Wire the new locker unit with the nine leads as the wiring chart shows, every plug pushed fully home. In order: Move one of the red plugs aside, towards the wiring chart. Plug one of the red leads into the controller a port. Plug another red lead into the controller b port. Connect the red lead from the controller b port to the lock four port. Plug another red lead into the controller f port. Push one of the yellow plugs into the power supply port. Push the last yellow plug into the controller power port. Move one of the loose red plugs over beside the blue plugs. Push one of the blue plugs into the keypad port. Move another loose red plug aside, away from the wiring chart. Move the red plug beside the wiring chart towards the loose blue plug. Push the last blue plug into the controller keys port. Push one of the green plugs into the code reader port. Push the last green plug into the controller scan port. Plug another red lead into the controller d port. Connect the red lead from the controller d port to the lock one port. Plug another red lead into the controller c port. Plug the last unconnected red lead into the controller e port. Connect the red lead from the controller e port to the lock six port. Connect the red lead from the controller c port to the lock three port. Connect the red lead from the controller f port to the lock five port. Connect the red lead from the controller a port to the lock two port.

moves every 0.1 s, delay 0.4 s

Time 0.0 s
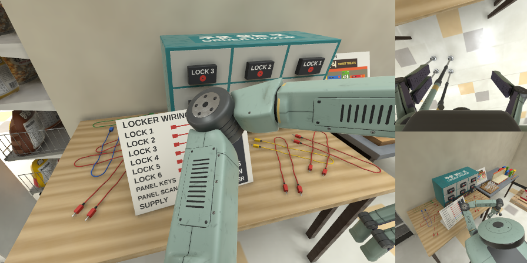C535 R582581284500600500600500500120e510549329 E500535

hold
R500497500
R500490500e500491500
R500482500e500482500
R500478500e500478500
R500479500e500479500
R500484500e500482501
R500492500
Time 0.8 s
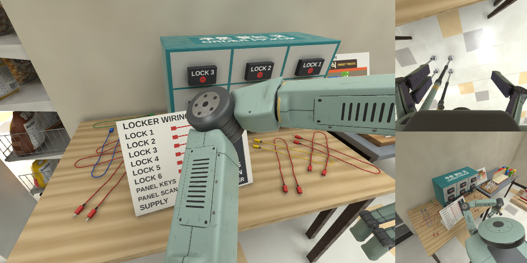C535 R582580284500600500600500500120e510550329 E500535

hold
R500500500
hold
hold
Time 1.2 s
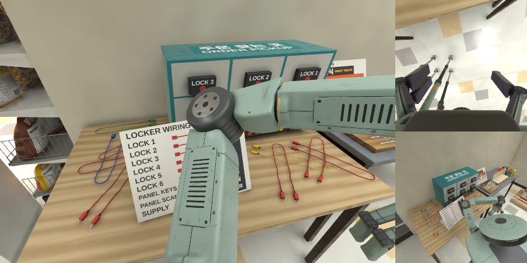C535 R582581284500600500600500500120e510550329 E500535

E500501
E500516
E500540
E500563
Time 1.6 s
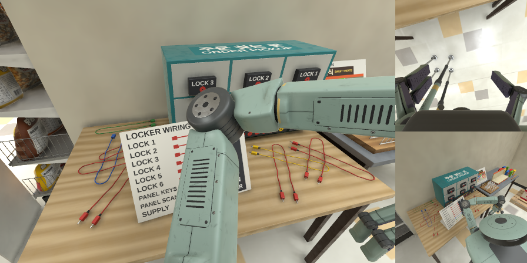C535 R582580284500600500600500500120e510549329 E500535

E500569
E500551
hold
hold
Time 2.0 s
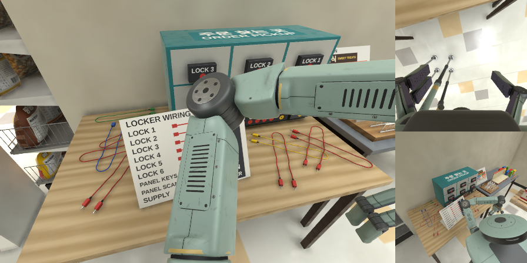C541 R582578285500600500600500500120e510547330 E500541

hold
hold
hold
hold
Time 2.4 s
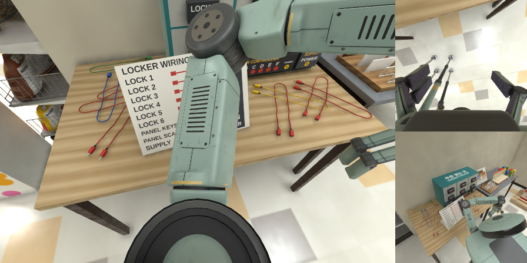C553 R582574287500600500600500500120e510543332 E500553

hold
B500499500
B500496501
B500493502
B500489503
B501486503
B501483504
B501481504
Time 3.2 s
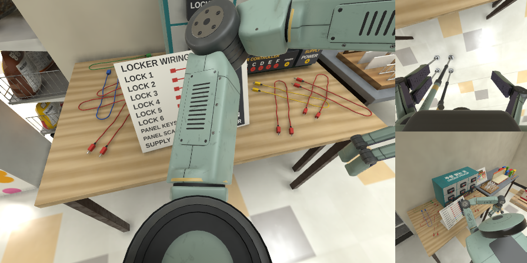C553 R582574287500600500600500500120e510543332 E500553

B500478505
B500475506
B501472507
B501469508
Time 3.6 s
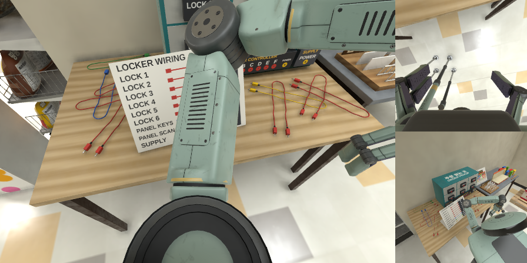C553 R582574287500600500600500500120e510543332 E500553

B501468508
B501466508
B502464508
B502461509
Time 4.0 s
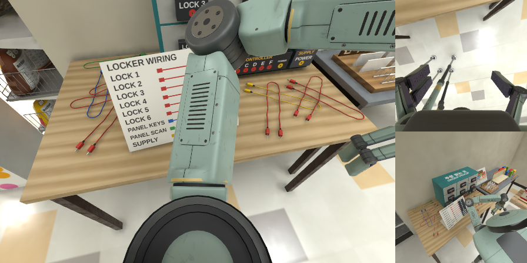C553 R582574287500600500600500500120e510543332 E500553

B501460510
B501458510
B501457510
B502457510
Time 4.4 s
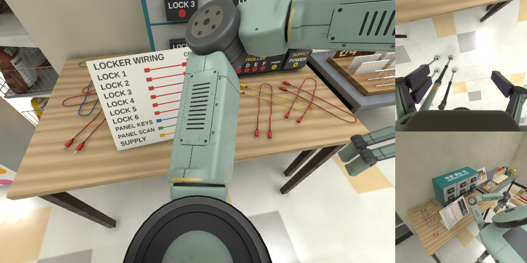C553 R582574287500600500600500500120e510543332 E500553

B502456511
B502456511
B502455511
B501455511
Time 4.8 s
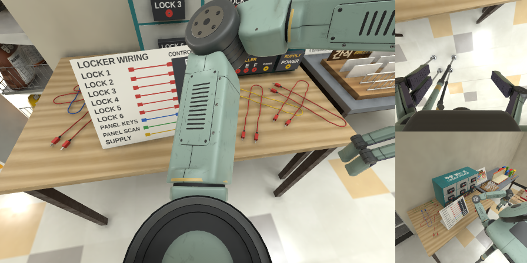C553 R582574287500600500600500500120e510543332 E500553

B501455511
R500500500 B502455511
B502456510
B501458510
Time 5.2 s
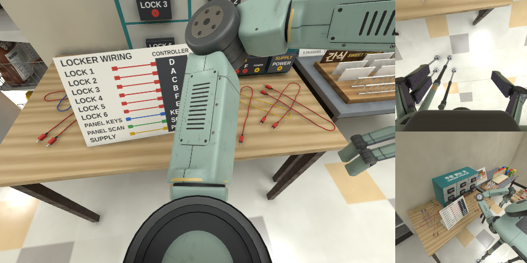C553 R582574287500600500600500500120e510543332 E500553

B501458510
B502459510
B502460509
B501463509
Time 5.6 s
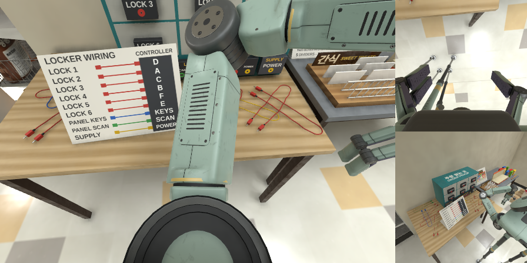C553 R582574287500600500600500500120e512543332 E500553

B501465509
B501467508
B501469507
B501471507
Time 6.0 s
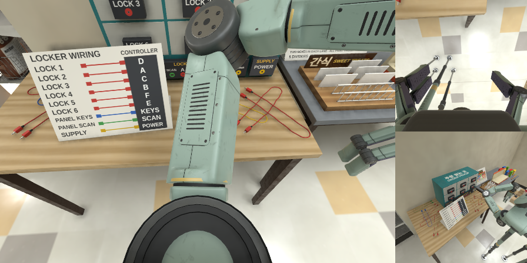C553 R582574287500600500600500500120e510543332 E500553

B501474507
B501476506
B501479505
B500483504
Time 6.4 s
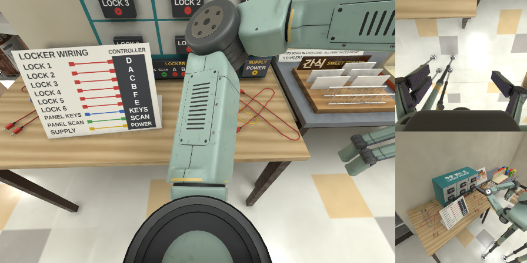C553 R582574287500600500600500500120e510543332 E500553

B500485503
B500488503
B500492502
B500495501
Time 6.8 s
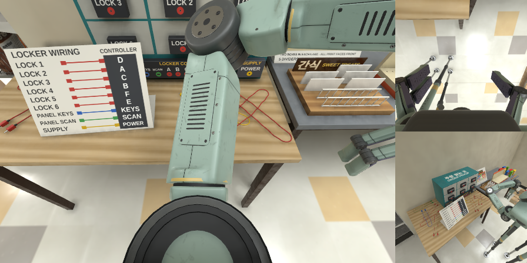C553 R582574287500600500600500500120e510543332 E500553

hold
hold
hold
hold
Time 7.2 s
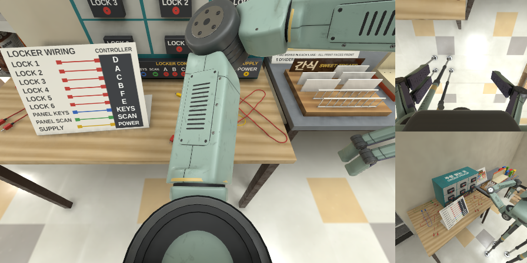C553 R582574287500600500600500500120e509543332 E500553

hold
hold
R500500499499500500500
R499501497498500500500
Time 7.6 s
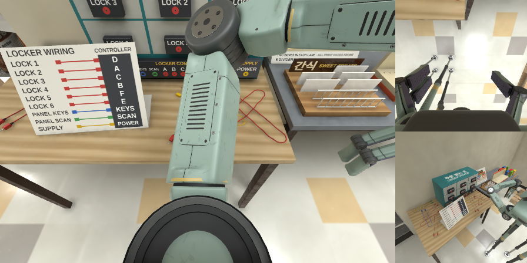C553 R582574287500600500600500500120e510543332 E500553

R498501493496501500500e494498500
R497501489493501499500e490497500
R496501486490501499500e488499501
R495500482487501499500e486500501
R494498478485500499500e484499500
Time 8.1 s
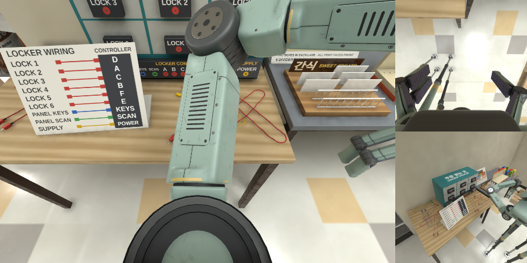C553 R582574286500600498600500500120e510543332 E500553

R494496475482499498500e481499500
R495493472480499497500e478499500
R496488470477498496500e476499499
R498483469475495495500e473499498
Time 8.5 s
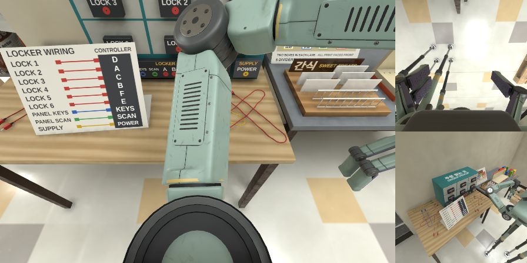C553 R580575279501598482600498499120e505542332 E500553

R500477470473493495500e471499497
R503470472471491494500e469499495
R508465477471488493500e468500494
R513459484470484492500e466499492
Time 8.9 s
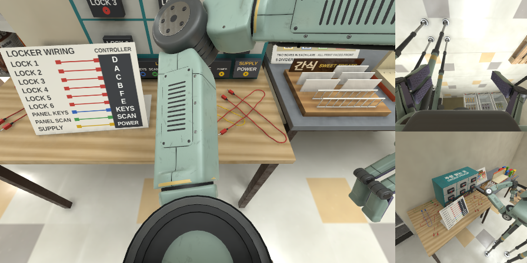C553 R578571267507588454600494503120e496541332 E500553

R518454493469480492500e465499490
R522454506469477493500e465500489
R526453520468473494500e464500487
R528456536469469495500e464499484
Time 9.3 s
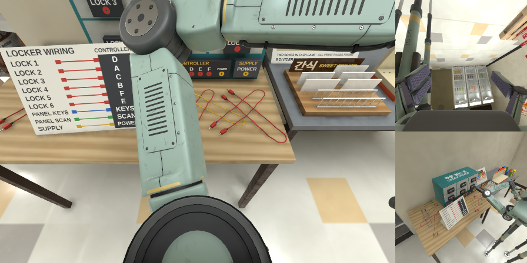C553 R580557255524561425597489523120e483539329 E500553

R527463551471465496500e463499481
R523473566473462498500e464500479
R516486577474461501500e466500478
R507497584476459504500e468499476
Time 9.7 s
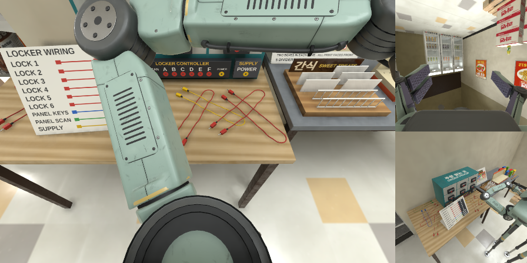C553 R590538260557522421581499559120e469538324 E500553

R497509583480460506500e471498476
R488518574485462509500
R480527562489465513500e479497478
R472533552492468516500e482497478
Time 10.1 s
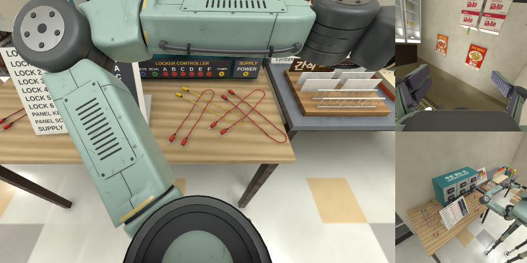C553 R599528289592497461538529588120e454536315 E500553

R465540541494472520500e484497479
R458544533495475524500e485496479
R448546531496477526500e485497477
R438544532497479527500e483499475
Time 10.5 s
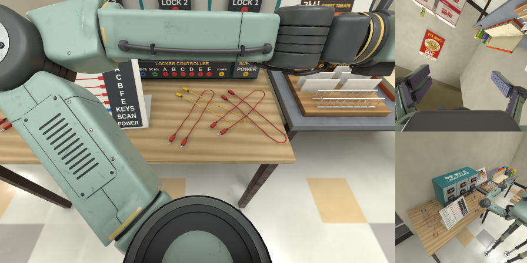C553 R593537319599509514483548586120e443535304 E500553

R430537533498481527500e483501475
R423533532498483527500e483503474
R420529527496485526500e483505474
R419525519495487525500e486506474
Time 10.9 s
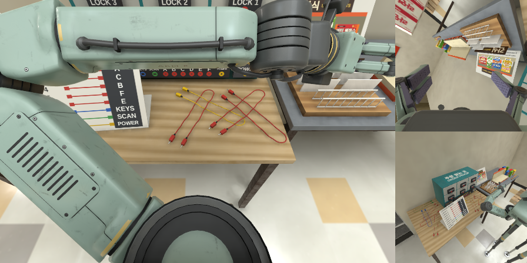C553 R572556334579542545439540569120e436534295 E500553

R423522510493489524500e487504475
R428519502492491522500e490502476
R434516495491493520500e492502478
R441513490490495517500
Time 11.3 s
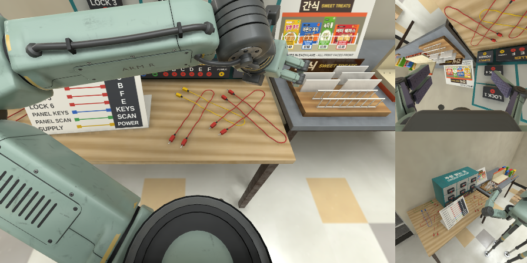C553 R539569346545568558415514550120e427537284 E500553

R451510488490496514500
R457508487490497512500
R465506487491498510500
R472505489493498508500
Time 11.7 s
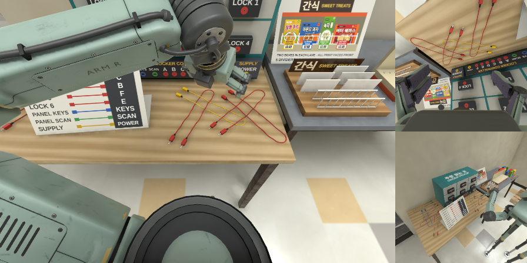C553 R509577346516584552409493540120e422540273 E500553

R479504491494499506500
R486502493496499504500
R493501496498499502500
R497500498499500501500
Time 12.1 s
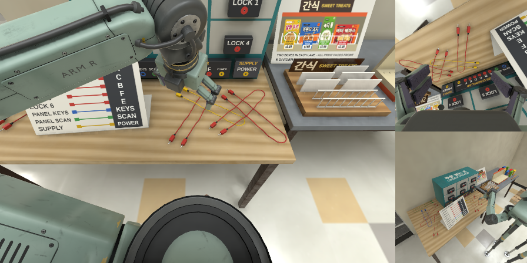C553 R492581340501591540409484538120e419542265 E500553

hold
hold
R500502501499500500460
R497516505493499501460e498515521
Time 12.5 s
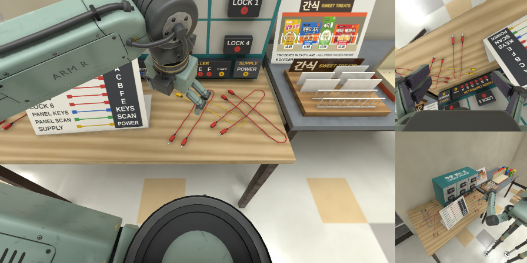C553 R487582337496593536410481538120e418542262 E500553

R494532510487499501460e500521534
R492544514482499502460e503516535
R490550514479499502460e508511536
R490553514478499502460e510515539
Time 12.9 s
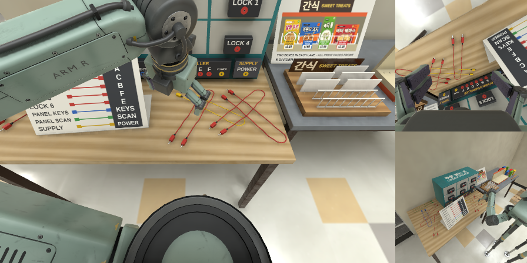C553 R487583338495594534410482539119e418542263 E500553

R490552514479500503460e513510538
R492549513481500502460e514508534
R493544511485499502462e511515529
R495535507491499501500e506517519
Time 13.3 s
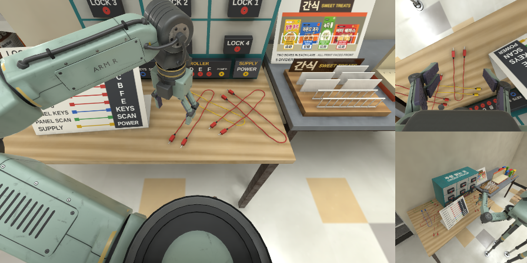C553 R483602343493600506409492541088e419550278 E500553

R498524503497500501500
R500510500
hold
R500500500
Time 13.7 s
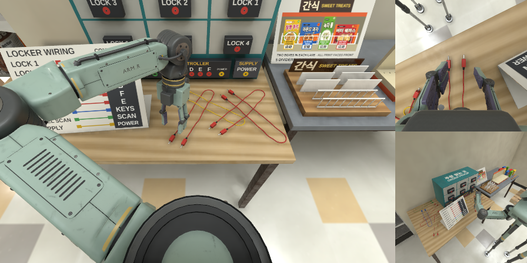C553 R479623349490597479409500542051e425556293 E500553

hold
R499502500500500500485
R497510502
R496519503499499500500
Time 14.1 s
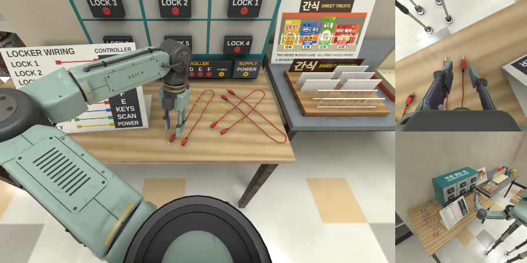C553 R479628349490597478409500542036e425559295 E500553

R497522502
R499520501e499508501
R500512500
R500504500500500500479
hold
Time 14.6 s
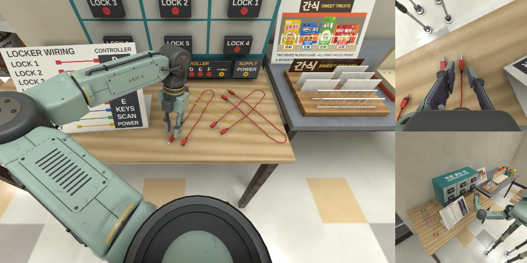C553 R478632350490597477409500541024e425562296 E500553

R500500500
hold
hold
hold
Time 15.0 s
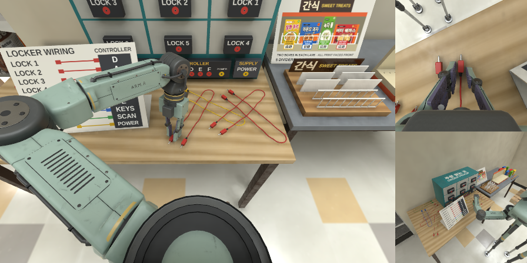C553 R478637350490597477409500541020e425564297 E500553

R499497500
R495484498501495499500
R488469496502489499500
R478460494503479499500e489478471
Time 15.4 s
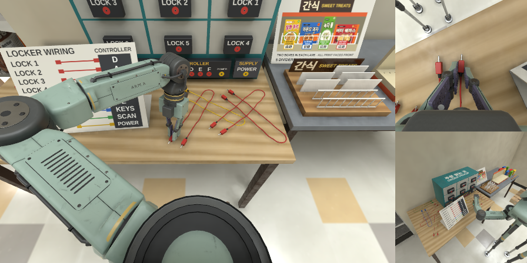C553 R478637350490597477409500541012e425564297 E500553

R470458491504472499500e488475463
R465460491505468499500e486479455
R462462491506467499500e488482453
R459463492508467499500e491483451
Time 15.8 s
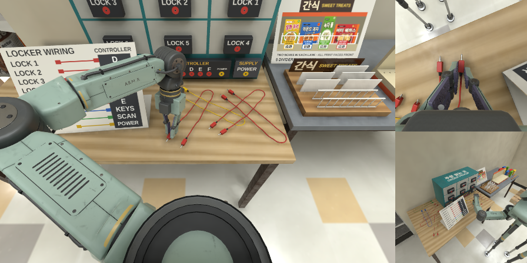C553 R475630349493597478406501534012e423562292 E500553

R457463493510467500500e494484450
R456464493511467501500e498484452
R456464493511467502500e501486456
R456466494511468504500e500497464
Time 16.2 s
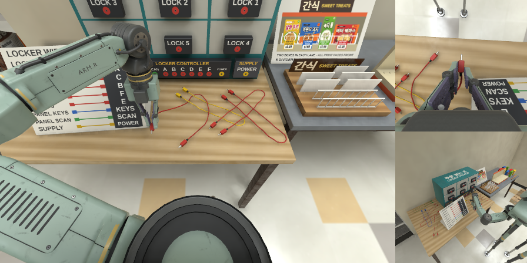C553 R461613345503599486401502488012e417552274 E500553

R456466495510468506500e501497470
R459469496509470506500e502496478
R463471497509473507500e501499484
R473479498506480506500e502497490
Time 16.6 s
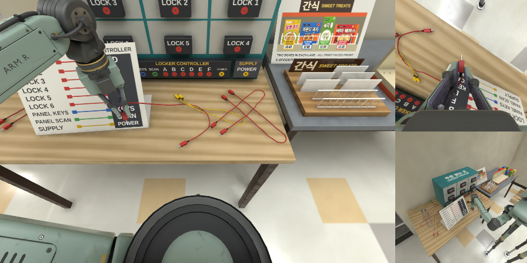C553 R442597342505600504418507443012e416546253 E500553

R482487499503487505500e504491494
R491494499502493503500e503494497
hold
R500500500500500500500
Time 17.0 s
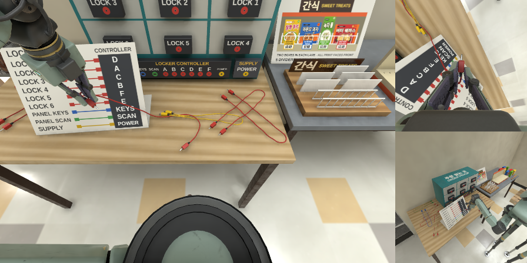C553 R424583340491598519451512414012e416545242 E500553

hold
R500500500
hold
hold
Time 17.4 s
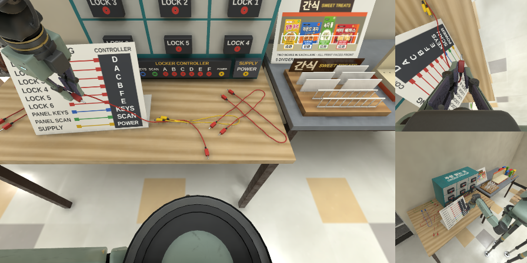C553 R419579339484597521462513409012e417543240 E500553

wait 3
R497518500497499496500
R495538501493498491500e492518511
R492552502491497487500e490525515
R492557501490497486500e490529516
R491560500490497485500e491533518
